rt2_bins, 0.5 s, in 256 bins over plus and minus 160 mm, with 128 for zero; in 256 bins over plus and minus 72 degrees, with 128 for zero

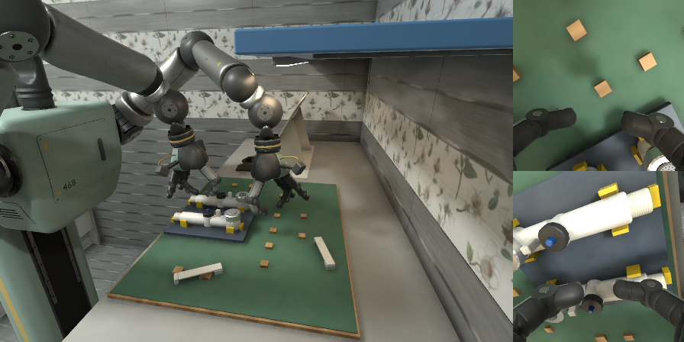R 413 60 79, 18 11 -98, -95 29 -15, 24, tips 0 -21 129, 23 98 133, 0 20 130, -23 96 135. L 598 38 63, 9 -11 -99, -59 -81 4, 37, tips 0 28 129, 23 -102 130, 0 -26 131, -23 -99 133. Base. Camera 684 -533 397, -20 91 -37, 98 20 -2

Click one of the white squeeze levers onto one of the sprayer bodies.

0 158 71 128 113 133 208 206 128 128 128 128 127 129 128 128 128 128 128 128 207 65 120 125 107 79 180 128 128 128 128 128 128 128 128 128 128 127 127 128 128 128
